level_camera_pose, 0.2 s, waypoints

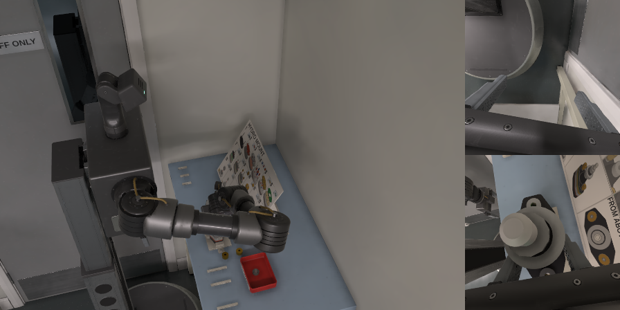R -81 1417 1175, -13 87 48, 97 0 26, 58. L -410 1794 1380, 9 100 2, -5 -2 100, 110. Camera 2381, -1 68 73, 100 1 0
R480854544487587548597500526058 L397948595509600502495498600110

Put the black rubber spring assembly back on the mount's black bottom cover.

R480855543487586549597500526045
